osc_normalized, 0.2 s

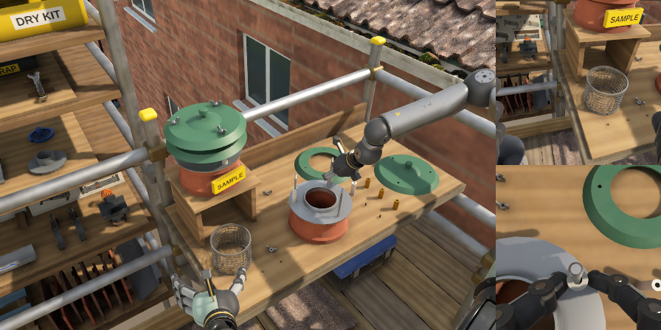R 685 -211 169, 58 -15 -80, -18 -98 5, 14, tips 0 -17 145, 23 90 139, 0 15 146, -23 90 139. L 560 403 303, 81 -43 -40, -47 -88 0, 126, tips 0 76 145, 23 -74 147, 0 -74 147, -23 -74 147. Base. Camera 107 667 1052, 59 -51 -63, -68 -74 -4

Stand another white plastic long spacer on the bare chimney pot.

[0.000, 0.000, 0.000, 0.000, 0.000, 0.000, 0.71, 0.000, -0.017, 0.000, 0.000, 0.000, 0.000, 0.000, 0.023, 0.001, 0.000, 0.000, 0.000, 0.000, 0.000, 0.000, 0.000, 0.000, 0.000, -1.00, 0.000, 0.000, 0.000, 0.000, 0.000, 0.000, 0.000, 0.000, 0.000, 0.000, 0.000, 0.000, 0.000, 0.000, 0.000]
